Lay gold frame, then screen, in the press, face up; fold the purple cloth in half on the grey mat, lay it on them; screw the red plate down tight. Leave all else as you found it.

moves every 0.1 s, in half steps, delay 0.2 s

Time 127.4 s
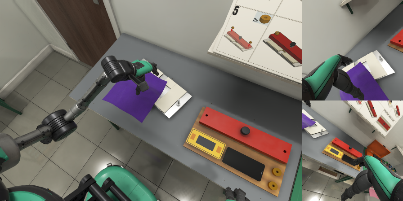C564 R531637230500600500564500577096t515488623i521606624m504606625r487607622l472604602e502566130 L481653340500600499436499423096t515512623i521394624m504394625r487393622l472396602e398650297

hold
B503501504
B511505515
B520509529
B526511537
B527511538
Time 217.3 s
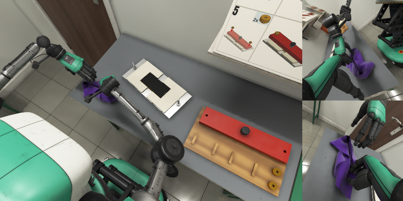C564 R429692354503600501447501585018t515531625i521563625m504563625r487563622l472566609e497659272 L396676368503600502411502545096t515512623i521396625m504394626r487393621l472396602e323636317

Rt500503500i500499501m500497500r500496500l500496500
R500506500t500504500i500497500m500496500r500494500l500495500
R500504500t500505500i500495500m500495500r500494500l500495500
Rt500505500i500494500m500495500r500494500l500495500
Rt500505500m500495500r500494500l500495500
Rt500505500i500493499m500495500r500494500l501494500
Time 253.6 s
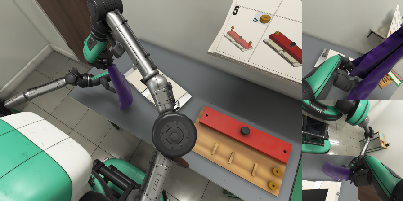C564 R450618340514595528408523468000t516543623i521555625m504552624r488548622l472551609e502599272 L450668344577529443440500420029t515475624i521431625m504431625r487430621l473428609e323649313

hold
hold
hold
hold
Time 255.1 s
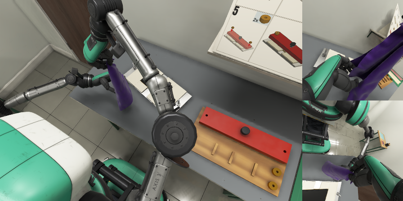C564 R450618340514595528408523468000t516543623i521555625m504552625r488548622l472551609e502599272 L450668344577529443440500420029t515475624i521431625m504430626r487430621l473428609e324649313

L500494500t500496500m500505500r500504500l500505500
Lt500497500i500504500m500504500r500504500l500505500
L500496500t500497500i500504500m500504500r500504500l500505500
Lt500497500i500504500m500505500r500504500l500505500
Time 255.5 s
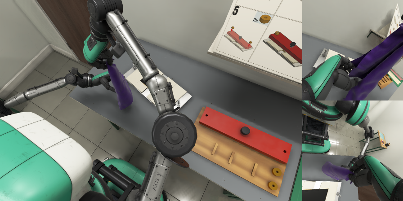C564 R450618340514595528408523468000t516543623i521555625m504552625r488548622l472551609e502599272 L450667344577529443440500420022t515472624i521434625m504436625r487434621l472432609e324649313

Lt500497500i500504500m500504500r500504500l500505500
Lt500497500i500504500m500505500r500504500l500505500
Lt500497500i500504500m500505500r500505500l500505500
Lt499496500i500504500m500505500r500505500l500506500
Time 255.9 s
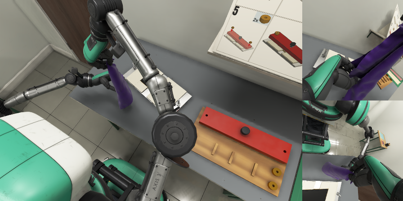C564 R450618340514595528408523468000t516543623i521555625m504552624r488548622l472551609e502599272 L450667344577529443440500420012t515468624i521440625m504441625r487439621l472440609e324649313

Li500504500m500505500r500505500l500506500
Lt500496500i500504500m500505500r500505500l501506500
Lt500496500i500505500m500505500r500505500l501505500
Lt500496500i500505500m500505500r500505500
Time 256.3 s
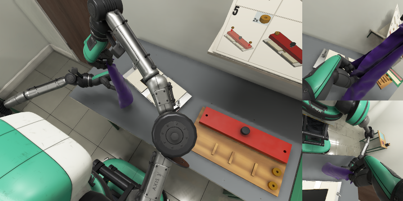C564 R450618340514595528408523468000t516543623i521555625m504552625r488548622l472551609e502599272 L450667344577529443440500420002t515464624i521445625m504448625r487446621l472447609e324649313

Lt500496500i500505500r500505500
Lt500494500i500506499
Lt500493499
Lt500494498
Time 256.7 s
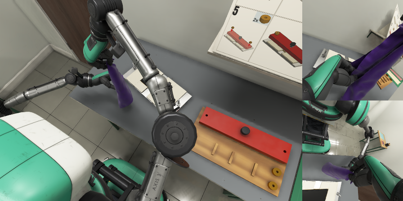C564 R450618340514595528408523468000t516543623i521555625m504552625r488548622l472551609e502599272 L450667344577529443440500420000t515462625i521449626m504452626r487452622l473451609e324649313

Lt501488495i499508497m501505497
L493494504504502502500t502481493i498511496m501506497
L480486510508502509500t502479492i498512495m501507496
L470480516510502513500
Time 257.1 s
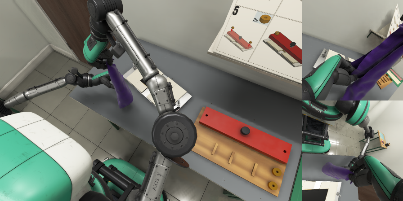C564 R450618340514595528408523468000t516543623i521555625m504552624r488548622l472551609e502599272 L450667344577530443440500420000t515461625i522450626m504452626r487453622l473451609e324649313

L467478518511502514500
L467478518511502514500
L468478517512504516500
L470478516511504514500
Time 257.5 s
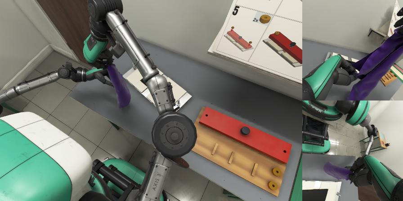C564 R450618340514595528408523468000t516543623i521555625m504552624r488548622l472551609e502599272 L444663348573541445439501421000t515461625i522450626m505452626r487453622l473451609e321640314

L472480515510502513500e496426500
L480486510506502510500e500448496
L490492504e498478497
hold
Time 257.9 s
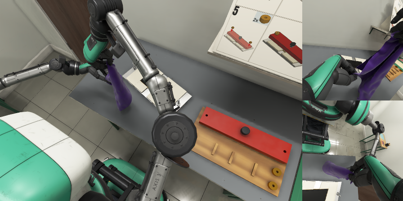C564 R450618340514595528408523468000t516543623i521555625m504552624r488548622l472551609e502598272 L437659352567552447438501422000t515460625i522450626m505452626r487453622l473451609e319625313

hold
hold
hold
hold
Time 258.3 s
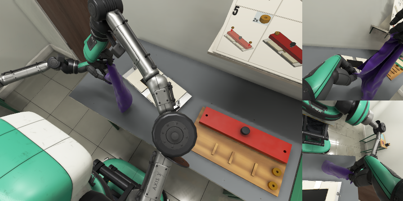C564 R451618340514595528408523468000t516543623i521555625m504552625r488548622l472551609e502599272 L437659352566553447437500422000t515460625i522450626m505452626r487453622l473451609e319622313

L499500498
hold
hold
hold
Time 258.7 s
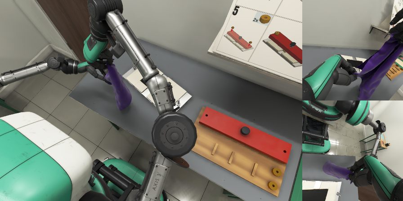C564 R450618340514595528408523468000t516543623i521555625m504552625r488548622l472551609e502599272 L436659352566553447437500422000t515460625i522450626m505452626r487453622l473451609e319622313

L502500499
R498500501499508503500 L495494503504500502500
R498502504497520507500 L485484510507502507500
R496502505496530509500e517498489 L476476515510504513500e495466489
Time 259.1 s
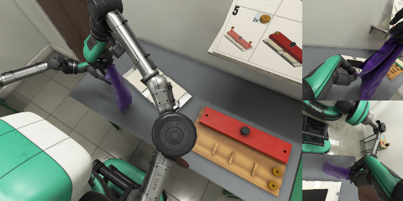C564 R450618340514595528408523468000t516543623i521555625m504552625r488548622l472551609e502599272 L437659352566553447437500422000t515460625i522450626m505452626r487453622l473451609e319622313

R495504503497534511500 L472474515512504516500e494470487
R494504506500536512500 L470472516514502515500e497472488
R494502506500538512500 L470470516514504515500e497470488
R494502506499538513500 L470472516514504515500
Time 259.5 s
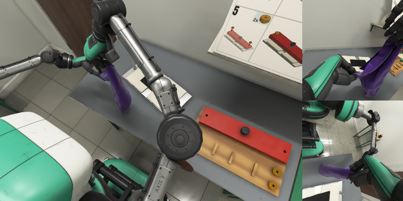C564 R450619341513596523402517486000t516543623i521555625m504552625r488548622l472551609e505599270 L432655355561562450436500423000t515460625i522450626m505452626r487453622l473451609e319615311

R496504505499536513500 L471474518512504516500
R496504505499536513500 L471472518511504514500
R494504506497536511500 L471472518513504513500
R494502506497536511500 L470472516514504515500m500506497
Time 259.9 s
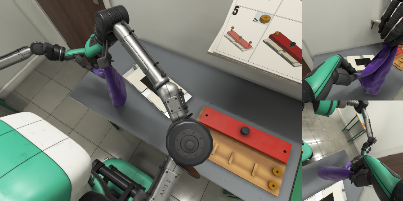C564 R448620342510598518402507517000t515543623i521555625m504552625r488548622l472551609e510599268 L424649359551574456434500425000t515460625i522450626m505452626r487453622l473451609e319609309

R495504503499536513500 L470472516512504516500
R498504504500536512500 L472472515514504515500
R496504505499536510500e511486484 L475474516514504515500e504472488
R492506505496536509500 L475476516514504515500e507470489
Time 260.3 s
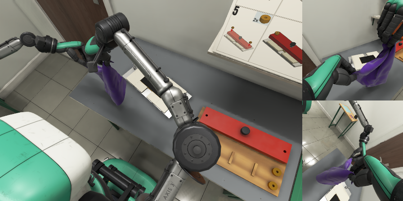C564 R447621343506599514410499543000t515543623i521555625m504552625r488548622l472551609e513599265 L417643363542583462432500427000t515460625i522450626m504452626r487453622l473451609e319604307

R490510506497538507500 L477480512513504513500
R491512508496538505500 L480482510513504513500
R490514506495538503500 L480484510514504515500
R490514506495538503500e485474495 L480484510516506514500
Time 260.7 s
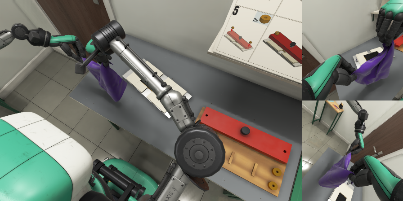C564 R445623345504599511425496566000t515543623i521555625m504552625r488548622l472551609e515596262 L412639366532590470430501429000t514460625i522450626m504452626r487453622l473451609e320599305

R490514506496538505500e482470494 L480484510516506514500
R488514507496538505500 L482482509516504514500
R490514506495538503500 L482482509514504515500
R490514506495538503500 L482484509513506513500
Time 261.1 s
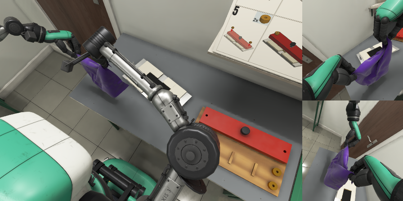C564 R443626346503600506447496585000t515543623i521555625m504552625r488548622l472551609e512591261 L407636369521595479427501432000t514460625i522450626m504452626r487453622l473451609e321595303

R490514506496538505500 L480484510515506512500
R490512506498536504500 L480484510515504512500
R492510505497532502500e471478502 L483486506513504513500
R495508503497522502500 L489490505508502509500
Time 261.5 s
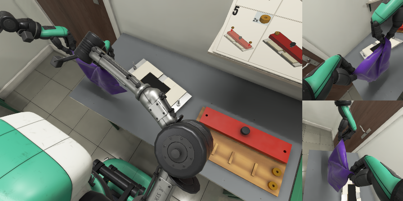C564 R441629348501600502472498596000t515543623i521555625m504552625r488548622l472551609e507586261 L403633371511599489425501434000t514460625i522450626m504452626r487453622l473451609e321592301

R498504501498510501500
R500502500
hold
hold
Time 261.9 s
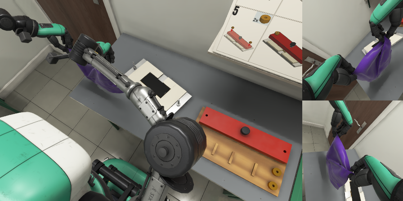C564 R440630348499600500485500599000t515543623i521555625m504552625r488548622l472551609e503583262 L401631372506600493424500435000t514460625i522450626m504452626r487453622l473451609e322590300

L499498498
hold
hold
hold
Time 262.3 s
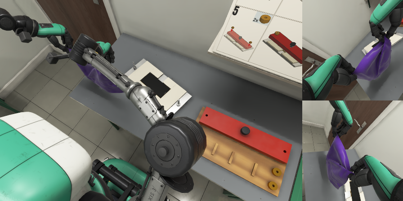C564 R440631348500600500485500599000t515543623i521555625m504552625r488548622l472551609e502583262 L401631372506600493424500435000t514460625i522450626m504452626r487453622l473451609e322590300

hold
hold
hold
hold
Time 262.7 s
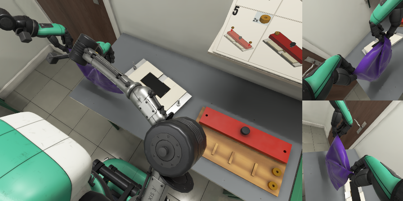C564 R440631348500600500485500599000t515543623i521555625m504552625r488548622l472551609e502583262 L401631372506600493424500435000t514460625i522450626m504452626r487453622l473451609e322590300

hold
hold
hold
hold
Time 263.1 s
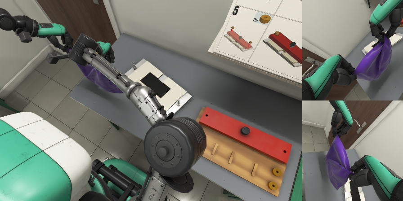C564 R440631348500600500485500599000t515543623i521555625m504552625r488548622l472551609e502583262 L401631372506600493424500435000t514460625i522450626m504452626r487453622l473451609e322590300

hold
hold
hold
hold
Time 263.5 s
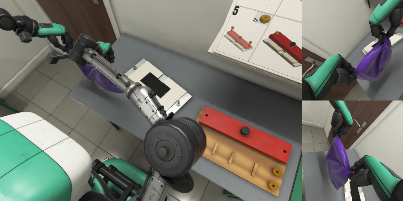C564 R440631348500600500485500599000t515543623i521555625m504552625r488548622l472551609e502583262 L401631372506600493424500435000t514460625i522450626m504452626r487453622l473451609e322590300

hold
hold
hold
R507504515500504500500 L505500516503500501500
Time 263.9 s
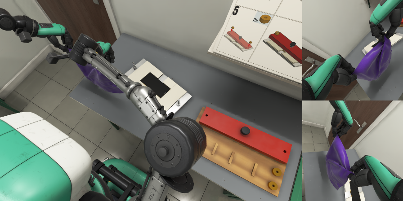C564 R440631348500600500485500599000t515543623i521555625m504552625r488548622l472551609e502583262 L401631372506600493424500435000t514460625i522450626m504452626r487453622l473451609e322590300

R514510529500508500500 L508500532504500502500
R518514541500510500500 L511502545505500504500
R519516545500510500500 L514502548505500504500e531484528
R518516543502510499500 L514502548505500504500e533482527
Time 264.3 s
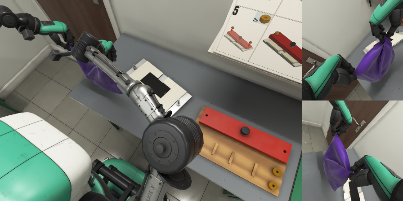C564 R442632352500600500489500599000t515543623i521555625m504552625r488548622l472551609e501584263 L402631377504600495424500435000t514460625i522450626m504452626r487453622l473451609e324589302

R518514541502512499500 L512502546507500503500
R516510537502510499500 L510500539507500503500
R511510529500508500500e489524521 L507500531504500502500
R508506516e499520513 L506498517
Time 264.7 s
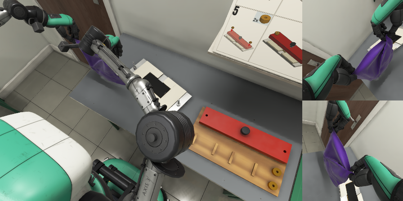C564 R445635362500600500497500600000t515543623i521555625m504552625r488548622l472551609e498588268 L404632387501600499424500435000t514460625i522450626m504452626r487453622l473451609e330586308

L503500505503500501500
L499498498
hold
hold
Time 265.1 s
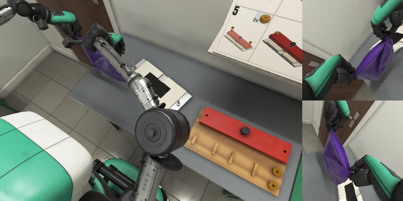C564 R447636365500600500499500600000t515543623i521555625m504552625r488548622l472551609e496591271 L405632391500600500424500435000t514460625i522450626m504452626r487453622l473451609e333585311

hold
hold
hold
hold
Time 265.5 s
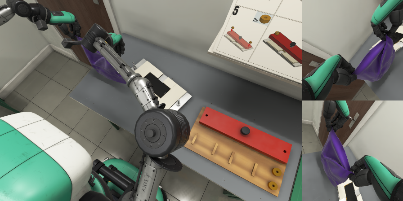C564 R447636365500600500499500600000t515543623i521555625m504552625r488548622l472551609e497591271 L405632391500600501424500435000t514460625i522450626m504452626r487453622l473451609e333585310

hold
hold
hold
hold
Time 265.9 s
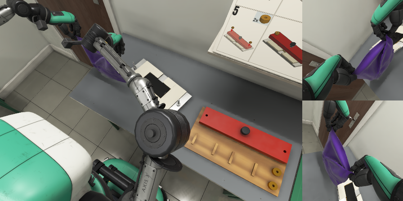C564 R447636365500600500499500600000t515543623i521555625m504552625r488548622l472551609e497591271 L405632390500600501424500435000t514460625i522450626m504452626r487453622l473451609e333585310

hold
hold
hold
hold
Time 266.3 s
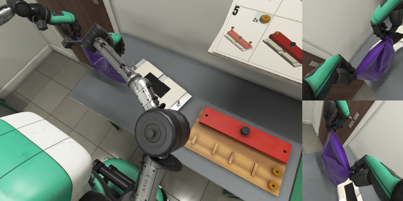C564 R447636365500600500499500600000t515543623i521555625m504552625r488548622l472551609e497591271 L405632391500600501424500435000t514460625i522450626m504452626r487453622l473451609e333585310

hold
hold
hold
hold
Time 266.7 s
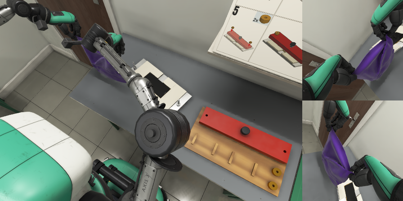C564 R447636365500600500499500600000t515543623i521555625m504552625r488548622l472551609e497591271 L405632391500600501424500435000t514460625i522450626m504452626r487453622l473451609e333585310

hold
hold
hold
hold
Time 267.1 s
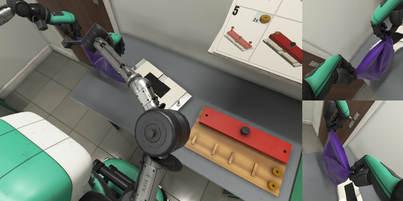C564 R447636365500600500499500600000t515543623i521555625m504552625r488548622l472551609e497591271 L405632391500600501424500435000t514460625i522450626m504452626r487453622l473451609e333585310

hold
hold
R506512513e500520512 L506512513
R510526527e502538518 L513526525
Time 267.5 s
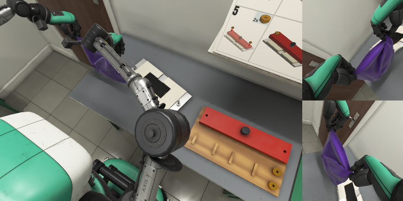C564 R447636365500600500499500600000t515543623i521555625m504552625r488548622l472551609e497591271 L405632391500600501424500435000t514460625i522450626m504452626r487453622l473451609e333585310

R508542524e504544521 L512542523497500499500
R502548511502500499500e511540514 L505548508
R489552490e520544509 L492552486e496510505
R481550474e524534504 L482550471e472516485
